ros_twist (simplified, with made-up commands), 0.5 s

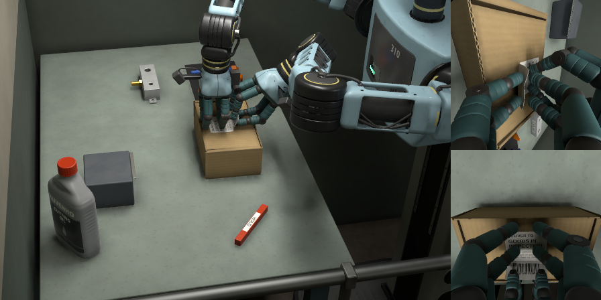R 462 -113 89, 4 0 -100, -8 -100 0, 17, tips 19 -17 131, 19 17 131, -19 17 131, -19 -16 131. L 408 -110 99, 77 -5 -64, 64 -5 77, 6, tips 19 11 130, 19 -11 130, -19 -13 131, -19 10 130. Base. Camera 761 1170 1001, -20 -77 -60, -97 23 2

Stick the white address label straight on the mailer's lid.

right_twist: {linear: {x: 0.000, y: 0.000, z: 0.000}, angular: {x: 0.00, y: 0.00, z: 0.00}}
right_gripper: {position: 0.017}
right_thumb: {thumb_x: 0.000, thumb_y: 0.000, thumb_z: 0.000}
right_index: {index_x: 0.000, index_y: 0.000, index_z: 0.000}
right_middle: {middle_x: 0.000, middle_y: 0.000, middle_z: 0.000}
right_ring: {ring_x: 0.000, ring_y: 0.000, ring_z: 0.000}
left_twist: {linear: {x: 0.000, y: 0.000, z: 0.001}, angular: {x: 0.00, y: 0.00, z: 0.00}}
left_gripper: {position: 0.015}
left_thumb: {thumb_x: 0.000, thumb_y: 0.000, thumb_z: 0.000}
left_index: {index_x: 0.000, index_y: 0.001, index_z: 0.002}
left_middle: {middle_x: 0.000, middle_y: -0.006, middle_z: 0.001}
left_ring: {ring_x: 0.000, ring_y: 0.001, ring_z: 0.002}
cmd_vel: {linear: {x: 0.000, y: 0.000}, angular: {z: 0.000}}
